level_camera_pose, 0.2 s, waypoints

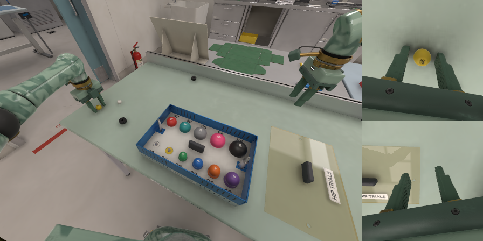R 408 296 355, 1 100 0, 21 0 98, 40. L -409 445 467, 0 100 0, 46 -1 89, 42. Base. Camera 458, 0 76 65, 100 0 0
R602574339501600500521500598040 L398611367500600500546499589042 B500500500

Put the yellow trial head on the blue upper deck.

L398611367500600501546499589002
